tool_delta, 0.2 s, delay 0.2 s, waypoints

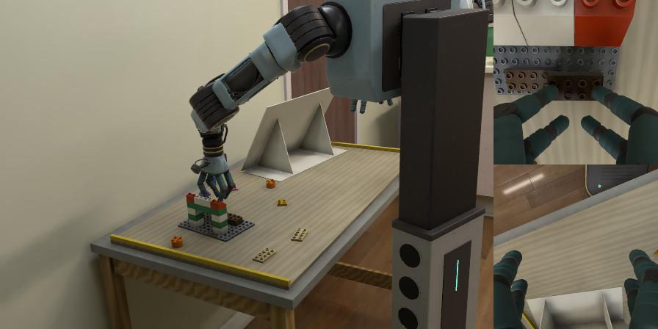R 373 417 1736, 0 100 0, -80 0 -60, 112, tips 19 -66 131, 19 66 131, -19 66 131, -19 -66 131. L -131 624 1549, -1 100 0, -77 0 63, 35, tips 19 25 131, 19 -26 131, -19 -15 128, -19 14 128. Base. Camera 1465, -2 32 95, 100 7 0

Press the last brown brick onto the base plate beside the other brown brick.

R500500500 L500500506500500500485t500495499i500509498m500499501r500501501 B500500500
